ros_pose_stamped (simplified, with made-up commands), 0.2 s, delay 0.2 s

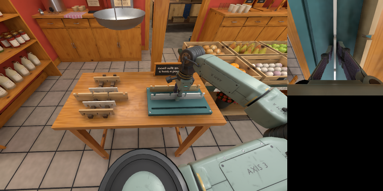R 637 -190 38, 0 1 -100, 100 3 0, 16. Base. Head 0 48. Camera 235 0 495, 67 0 -74, 0 -100 0
pose: {position: {x: 0.6365, y: -0.1902, z: 0.0379}, orientation: {x: -0.696, y: -0.718, z: -0.004, w: 0.005}}
gripper: {position: 0.0158}
base: {forward: 0.0000, left: 0.0000, turn_left: 0.000}
head: {pan: 0.000, tilt: 0.839}

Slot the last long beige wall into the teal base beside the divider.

pose: {position: {x: 0.6362, y: -0.1883, z: 0.0686}, orientation: {x: -0.696, y: -0.718, z: -0.003, w: 0.004}}
gripper: {position: 0.0280}
base: {forward: -0.0002, left: -0.0001, turn_left: 0.000}
